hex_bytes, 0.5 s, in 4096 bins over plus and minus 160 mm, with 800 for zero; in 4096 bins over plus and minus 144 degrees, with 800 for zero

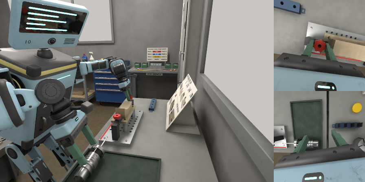R -158 316 380, 39 92 -2, -3 -1 -100, 78. L -57 369 963, 30 95 -8, -22 -1 -97, 38. Base. Camera 508, -1 32 95, 100 2 0

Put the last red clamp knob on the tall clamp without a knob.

8008008008008008004AA7D4802897800800800FFB800800800
